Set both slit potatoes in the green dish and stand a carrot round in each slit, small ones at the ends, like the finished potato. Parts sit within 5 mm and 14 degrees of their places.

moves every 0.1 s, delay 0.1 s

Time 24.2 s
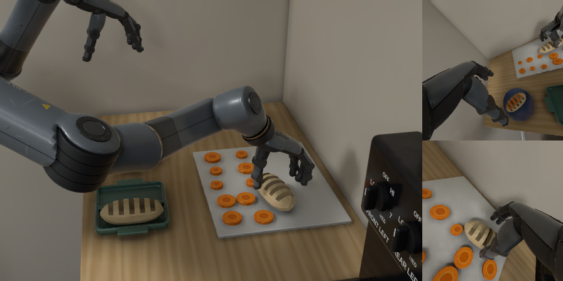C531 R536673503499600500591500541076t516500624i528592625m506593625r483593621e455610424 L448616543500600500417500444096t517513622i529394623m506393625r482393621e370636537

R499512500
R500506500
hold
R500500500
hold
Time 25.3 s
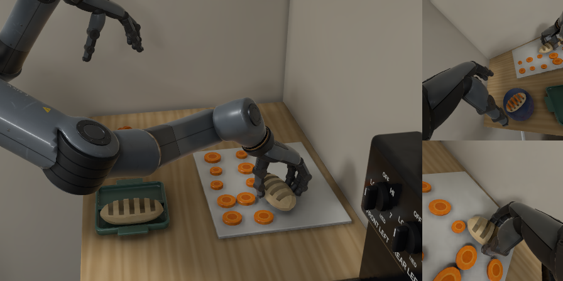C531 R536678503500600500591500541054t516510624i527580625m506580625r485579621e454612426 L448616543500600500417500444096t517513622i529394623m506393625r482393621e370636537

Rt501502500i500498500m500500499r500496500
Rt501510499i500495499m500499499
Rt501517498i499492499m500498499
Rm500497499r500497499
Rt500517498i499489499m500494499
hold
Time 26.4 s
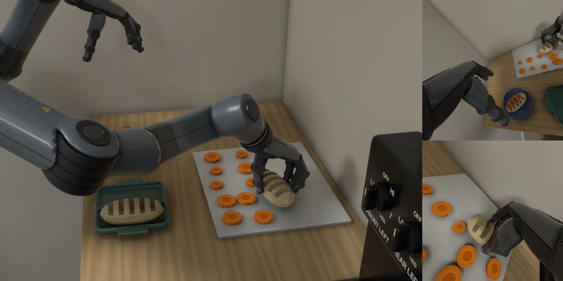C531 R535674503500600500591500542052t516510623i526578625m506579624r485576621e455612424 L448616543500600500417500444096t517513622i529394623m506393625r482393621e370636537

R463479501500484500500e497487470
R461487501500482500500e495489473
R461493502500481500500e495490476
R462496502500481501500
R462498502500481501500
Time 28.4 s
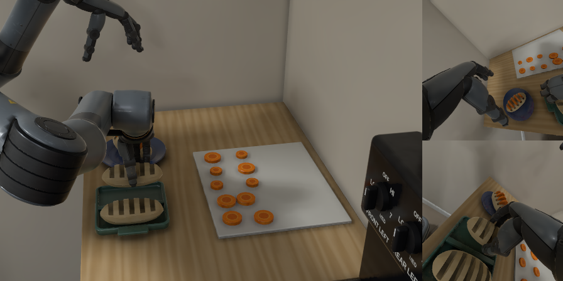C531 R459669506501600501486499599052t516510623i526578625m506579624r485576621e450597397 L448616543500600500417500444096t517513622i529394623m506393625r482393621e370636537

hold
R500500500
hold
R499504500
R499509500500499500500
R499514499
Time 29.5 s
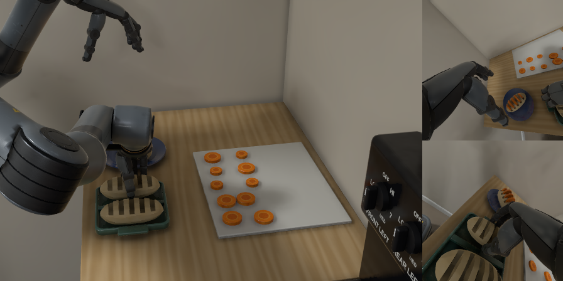C531 R457678506500600501483499599052t516510623i526578625m506579624r485576621e449601398 L448616543500600500417500444096t517513622i529394623m506393625r482393621e370636537

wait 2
R500501499t501513499i500493499m500496500r500498500
Rt500504500i500497500m500499500r500499500
Rt500499500i500501500m500501500r500501500
Rt500499500i500501500m500501500r500501500
Rt500499500i500502500m500502500r500502500
Rt500498500i500502500m500502500r500503500
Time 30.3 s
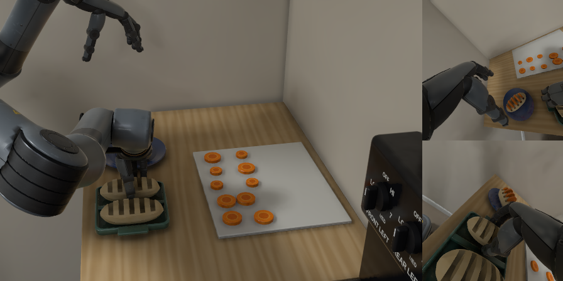C531 R457679506500600501483499599056t516508623i527580625m506580625r485577621e449602399 L448616543501600500417500444096t517513622i529394623m506393625r482393621e370636537

Rt500496500i500503500m500503500r500504500
Rt500498500
R500498501t501501500i500503500m500503500r500505500
R500495501e503494501
R500489500
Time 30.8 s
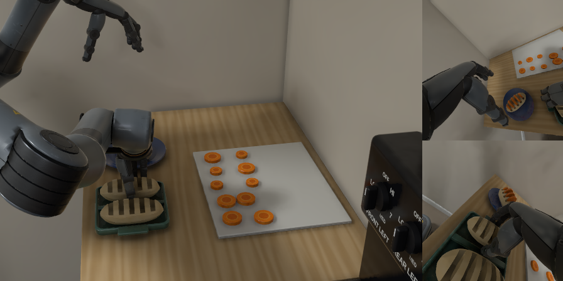C531 R457679506500600501483499599061t516507623i527584625m506584625r484583621e449602399 L448616543500600500417500444096t517513622i529394623m506393625r482393621e370636537

R500479500t500501500
R499470500t500501500
R500469500
R499475500
R500485500
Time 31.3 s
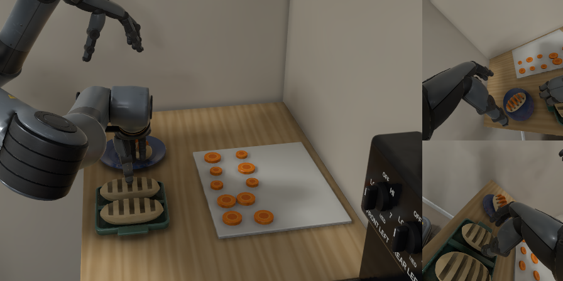C531 R457667506500600501483499599061t517508623i527585625m506585625r484585621e450594397 L448616543501600500417500444096t517513622i529394623m506393625r482393621e370636537

R500495500
hold
hold
Ri500501500m500499500
Rt500495501i501506501m500490498r501494499
Rt500488501i501514501m500468480r502474489
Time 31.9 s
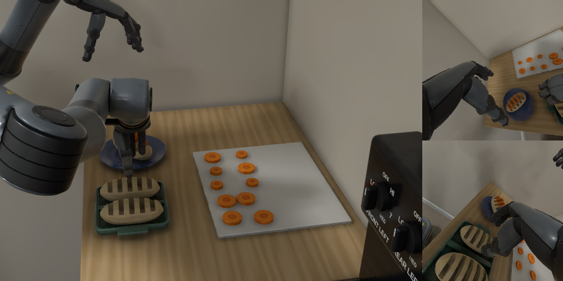C531 R457663506500600501483499599061t517508623i527585625m506584625r484584621e451592396 L448616543500600500417500444096t517513622i529394623m506393625r482393621e370636537

Rt500483499i501515500m500463462r503458466
Rt500485497i501512497m500475458r502466452
Rm500491473r501485461
hold
Rm500499496r500500494
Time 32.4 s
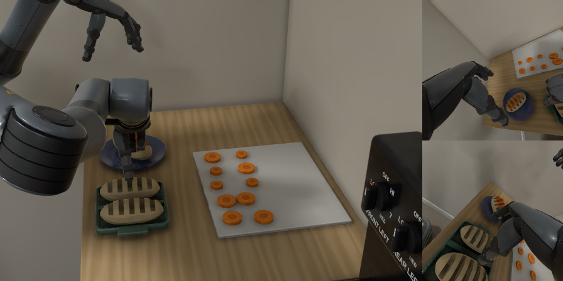C531 R457663506500600501483499599068t516488622i529601625m506544578r487540570e451592396 L448616543500600500417500444096t517513622i529394623m506393625r482393621e370636537

hold
hold
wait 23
R505500501500503501500t501511502i500498500
R512500502499507502500t500516501i499493500
R521501504499511503500t500517496i499491499
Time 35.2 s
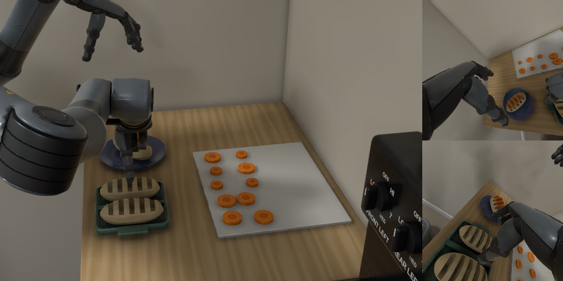C531 R459663506499600500487499599061t517493623i528598626m506544575r487540567e451593396 L448616543501600500417500444096t517513622i529394623m506393625r482393621e370636537

R528503505499514504500t500514490i499493499
R531504505499516505500t501513486i500493493
R532504506500517505500t500511489i499489486
R533504506501518505500t500509494i499489485
R533504506501518504500t500502498i499490491
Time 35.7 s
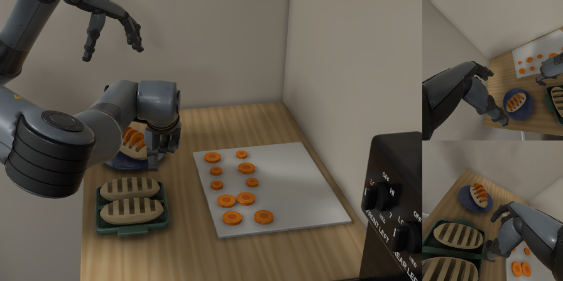C531 R474665509490599501515501599029t517517609i527580615m506544575r487540567e452596400 L448616543501600500417500444096t517513622i529394623m506393625r482393621e370636537

R533505505501517504500t500502500i500497497
R533507505501517505500i500497499
R533510506501517505500t500502499
R534514506502517504500t501504499i500495499m500500498r500500498
R534520506502517504500t500499500i500499500m500500499r500500499
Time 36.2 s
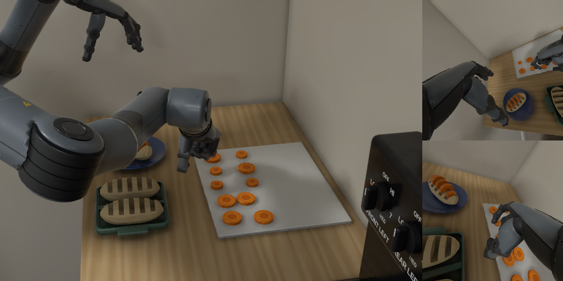C531 R492669512481598507546502589022t517521607i526573609m506544575r487540567e453602406 L448616543501600500417500444096t517513622i529394623m506393625r482393621e370636537

R533524505502516503500t500503500i500496499m500500499r500500499
R525523504502511502500t500499500i500501500m500500501r500500501
R515519503501507501500t500499500
R507510501i500502501
hold
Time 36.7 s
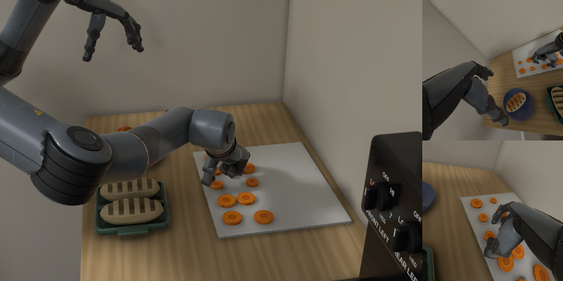C531 R505680515478596514564503577020t518521607i526572608m506544575r487540567e453610415 L448616543500600500417500444096t517513622i529394623m506393625r482393621e370636537

hold
R499500500
hold
hold
R500506500
R499512499501500499500
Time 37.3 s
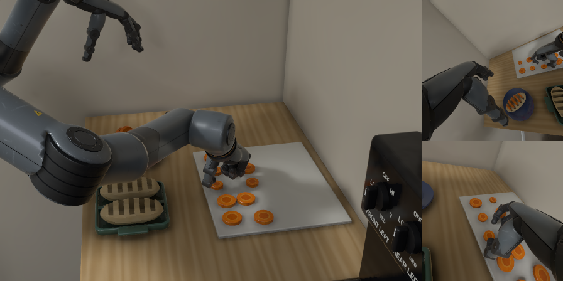C531 R506680515478597514564503577021t517521607i526572609m506544575r487540567e453610416 L448616543500600500417500444096t517513622i529394623m506393625r482393621e370636537

R499512499
R500509500t500503500i500497500
R500506500t500508500i499492500
Rt500511500i499488500
R500501500t500509500i500495500
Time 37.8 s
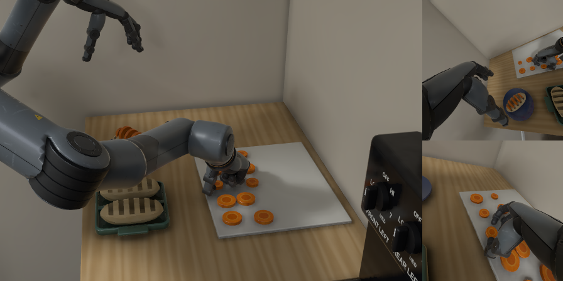C531 R506685515479597515564501577019t517522608i526570609m506544575r487540567e452612417 L448616543501600500417500444096t517513622i529394623m506393625r482393621e370636537

Rt500496500i500499499
Rt501498498i500498497m500500498r500500498
Rm500500497r500500497
Rt501502499i500497499m500500497r500500497
Rt500503500m500500497r500500497
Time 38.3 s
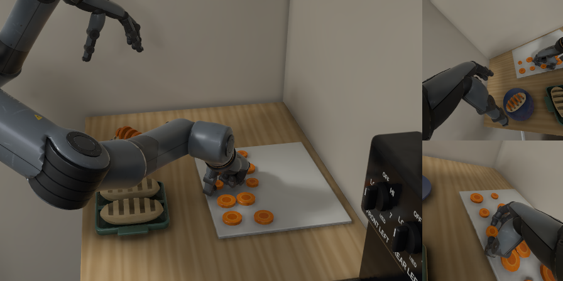C531 R506686515479597515564501577014t518524607i526565608m506544573r487540565e452613417 L448616543501600500417500444096t517513622i529394623m506393625r482393621e370636537

R499498500m500500497r500500497
R498492500499500500500m500500497
R496483500498499498500t500502499i500496499m500500497r500501498e503490492
R492472499496496493500
R486467497494494490500
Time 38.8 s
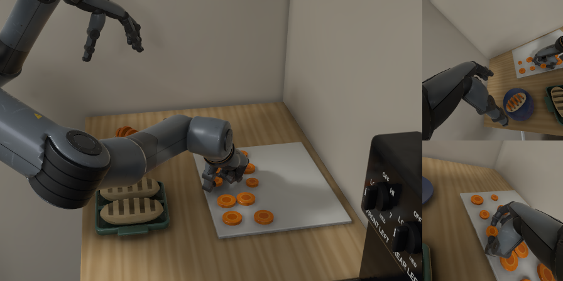C531 R505682515480597514563502577013t517526608i526565609m506544568r487540561e453611415 L448616543500600500417500444096t517513622i529394623m506393625r482393621e370636537

R483473497492493488500
R483483497492492486500
R484490498492492485500
R485493498492492485500
R485494498493491485500
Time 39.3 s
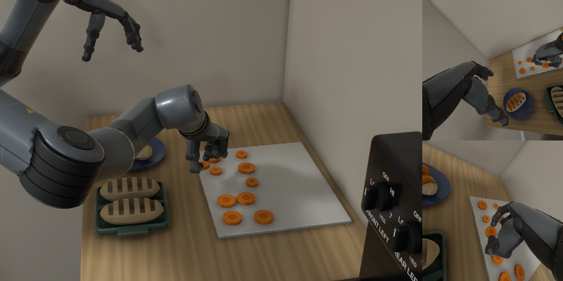C531 R498671513501600501554499584012t517526607i526565609m506544567r487541560e452606408 L447616543501600500417500444096t517513622i529394623m506393625r482393621e370636537

R485495497493491485500
R485496497494491485500
R485496498495491485500
R485497498495492485500
R485498497495492484500
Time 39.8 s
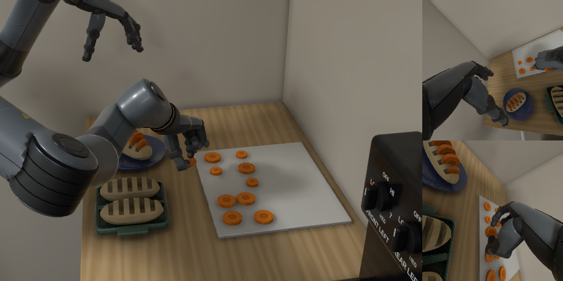C531 R490667511533594491537496593012t517526607i526565609m506544567r487541560e450607405 L448616543500600500417500444096t517513622i529394623m506393625r482393621e370636537

R485498498496491484500
R485499497496491484500
R485499497497491484500
R485499497498491484500
R485500497498491484500
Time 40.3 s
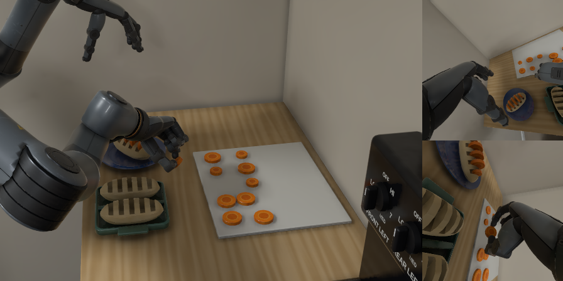C531 R483666509561579492520494598012t517526607i526565609m506544567r487541560e446610401 L448616543500600500417500444096t517513622i529394623m506393625r482393621e370636537

R485501497498491484500e493503493
R484501497499491484500
R484503497500491484500
R484504497500491483500
R484505496501491484500
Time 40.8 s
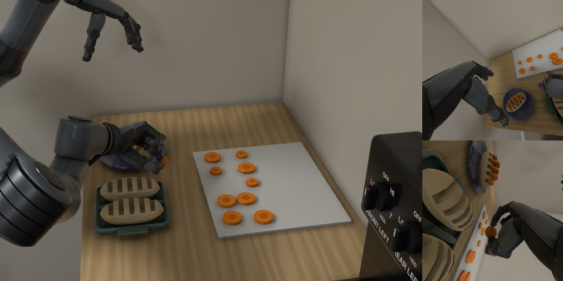C531 R475666508583556503501493600012t517526607i526565609m506544567r487541560e442613397 L448616543500600500417500444096t517513622i529394623m506393625r482393621e370636537

R485507497501492487500
R488508498501494491500
R494506499500497495500
R499505499500499498500
R501503500
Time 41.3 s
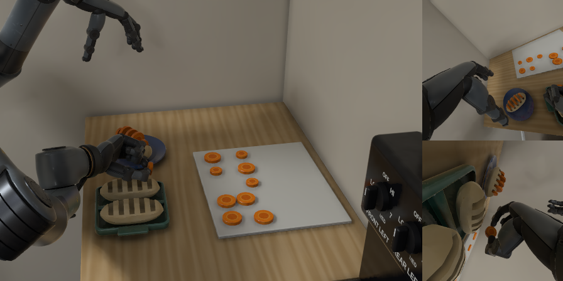C531 R469668507591538514488493599012t517526607i526565609m506544567r487541560e438616395 L448616543500600500417500444096t517513622i529394623m506393625r482393621e370636537

hold
hold
hold
R499501501500500498500
R498502501501500495500
R498503501501500494500
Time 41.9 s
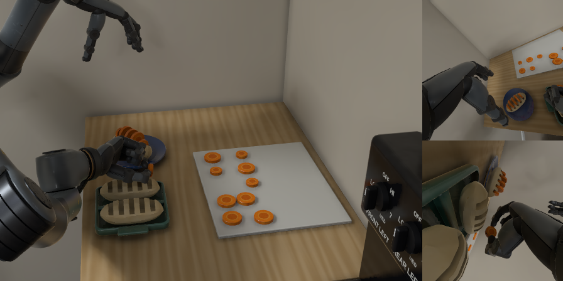C531 R469669507592536514487493599012t517526607i526565609m506544567r487541560e437616395 L448616543501600500417500444096t517513622i529394623m506393625r482393621e370636537

R498503501501500494500
R498503500
R499503500
R500505500
R500507500
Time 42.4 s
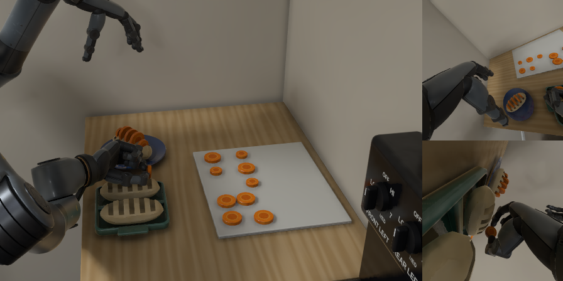C531 R468670507595529515487493599012t517526607i526565609m506544567r487541560e436619396 L448616543500600500417500444096t517513622i529394623m506393625r482393621e370636537

hold
R500501500
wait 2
R500501500
R500502500
R499503500
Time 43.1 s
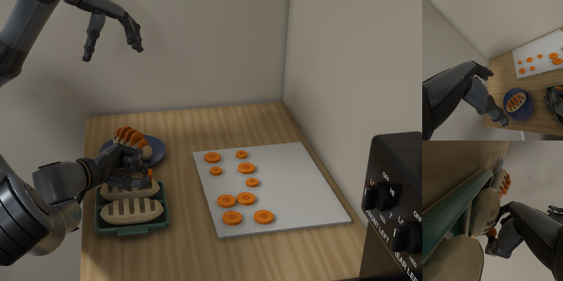C531 R469673507595529515487493599012t517526607i526565609m506544567r487541560e436620397 L448616543501600500417500444096t517513622i529394623m506393625r482393621e370636537

R499503500
hold
hold
R500500500
hold
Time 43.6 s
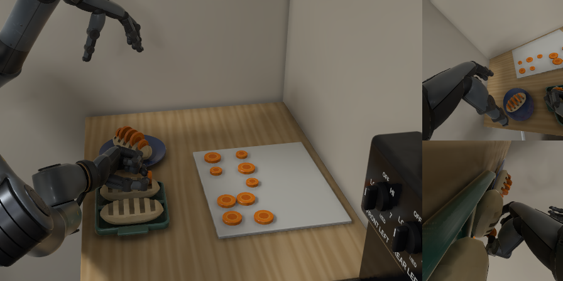C531 R468674507595529515487493599012t517526607i526565609m506544567r487541560e436620397 L448616543501600500417500444096t517513622i529394623m506393625r482393621e370636537

Ri500497499
R500500500t500501500i500499500
Rt500499500i500501500
Rt500498500
Rt500497500i500503500
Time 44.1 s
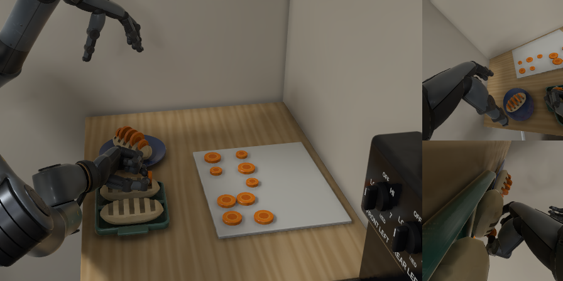C531 R468674507595529515487493599012t517526608i526565609m506544567r487541560e436620397 L448616543501600500417500444096t517513622i529394623m506393625r482393621e370636537

Rt500497500i500505500m500500503r500499503
Rm500500505r500499505
Rm500500506
Rr500500503
Rm500500503r500500502
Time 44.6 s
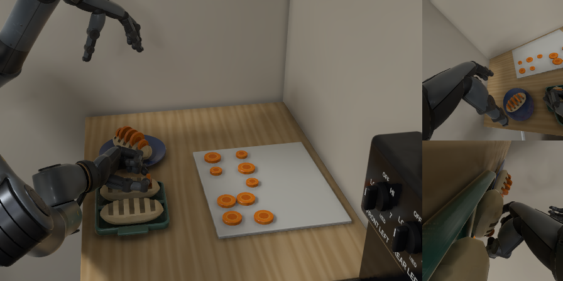C531 R468674507595529515487493599018t517522607i526570609m506544572r487540564e436620397 L448616543500600500417500444096t517513622i529394623m506393625r482393621e370636537

hold
R498492500500501501500e503496499
R497483500499501503500
R500478500499503507500
R503478500499507512500t500498500i500502500
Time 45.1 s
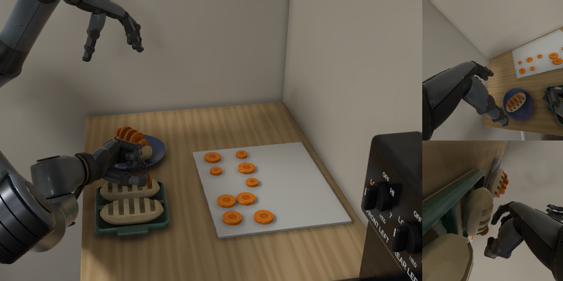C531 R468670507594531514488493599018t517522607i526570609m506544575r487540566e437619397 L448616543500600500417500444096t517513622i529394623m506393625r482393621e370636537

R510484502499510514500
R517491503499511514500
R520497504500512515500
R521500504501512515500
R521500504502512515500e509500512
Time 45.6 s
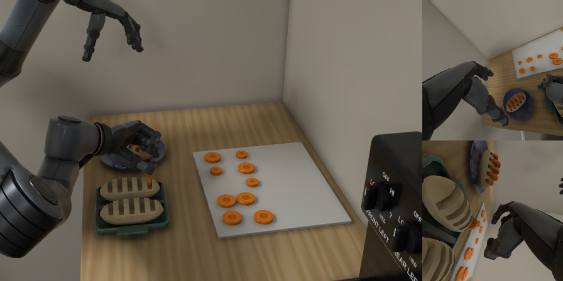C531 R475664508582557496509493599021t517520607i526572609m506544575r487540566e439617398 L448616543501600500417500444096t517513622i529394623m506393625r482393621e370636537

R521501503502512514500e510499513
R521501504503512514500
R522502504504512514500
R522502503504512514500
R521502503505512514500
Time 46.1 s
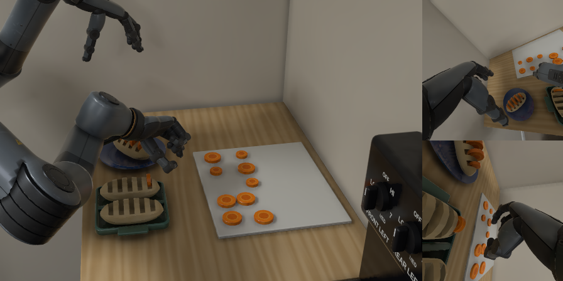C531 R486666509562577483533494594021t517520607i526572609m506544575r487540566e443618405 L448616543501600500417500444096t517513622i529394623m506393625r482393621e370636537

R521501503506512514500
R522502503506512514500
R522503503506512513500
R522503503507511513500
R522503503508511513500
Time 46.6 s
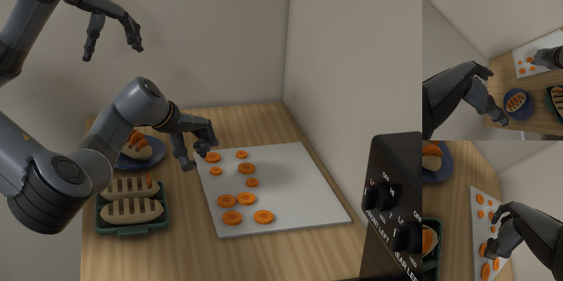C531 R496668511538591481553496585021t517520607i526572609m506544575r487540566e446618411 L448616543501600500417500444096t517513622i529394623m506393625r482393621e370636537

R522503503508512512500
R522505502509512512500
R522505502510511511500
R522506503510511511500
R523508503510511511500e503500511
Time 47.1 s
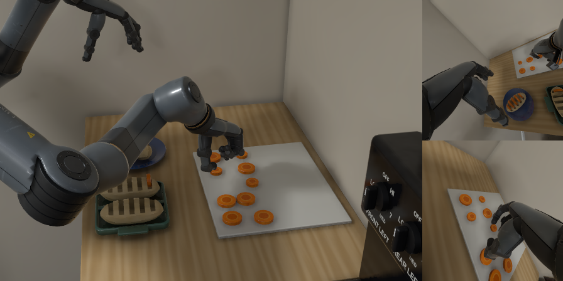C531 R508671513509599493572499569021t517520607i526572609m506544575r487540566e447620417 L448616543501600500417500444096t517513622i529394623m506393625r482393621e370636537

R523509503511512510500e503501512
R524510503511512509500
R524514503512511509500
R523515503512510508500
R519514503509508506500
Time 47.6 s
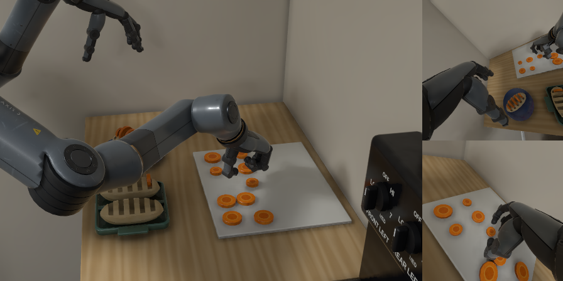C531 R521677516490598514585501553021t517520607i526572609m506544575r487540566e449621424 L448616543501600500417500444096t517513622i529394623m506393625r482393621e370636537

R513512502506506504500
R507507501
hold
R500500499500500499500
hold
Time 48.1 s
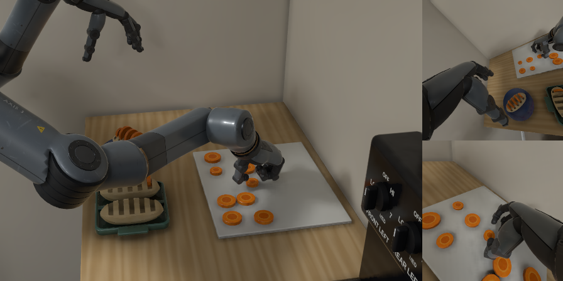C531 R525681517486596522588502547021t517520607i526572609m506544575r487540566e449622430 L448616543501600500417500444096t517513622i529394623m506393625r482393621e370636537

R500501500
R500506500
R500511500
R499511500
R499509501t500503500i500497500
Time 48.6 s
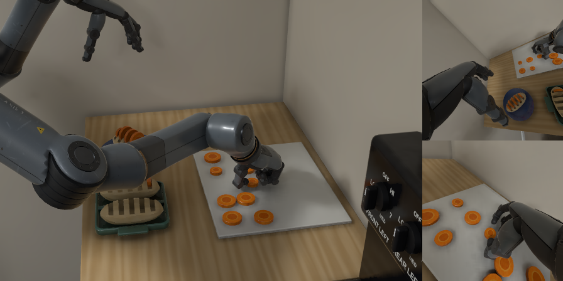C531 R526684517486597522588502547021t517520607i526572609m506544575r487540566e448622430 L448616543500600500417500444096t517513622i529394623m506393625r482393621e370636537

R500506500t500508500i499491500
R500503500t500511500i499488500
Rt500509500i499495500
Rt501497500i500500499
Rt501498499i500498498m500500497r500501498
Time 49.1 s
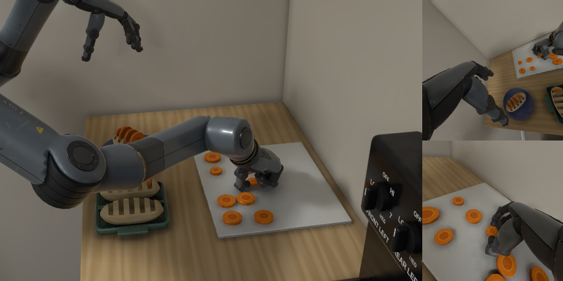C531 R525686517487597522588501547012t516526608i526566610m506544575r487540566e448623431 L447616543501600500417501444096t517513622i529394623m506393625r482393621e370636537

Ri500497498r500500497
Rt500501500i500496499m500500497r500500497
Rm500500497r500500497
R499501499
R498495499499499500500t500501500m500500497r500501498
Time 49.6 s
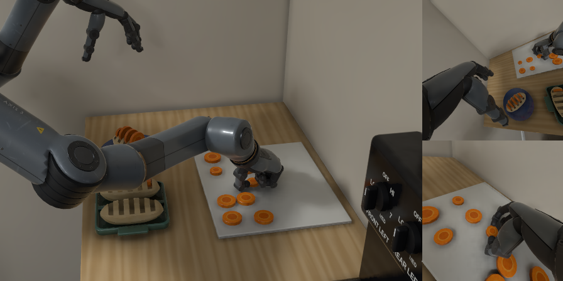C531 R525686517486597522588502547013t517525607i526565609m506544571r487540563e448623432 L447616543501600500417500444096t517513622i529394623m506393625r482393621e370636537

R496486497498498499500
R490475494495496496500
R482469491492492494500
R478474489490490493500
R479483490489489492500
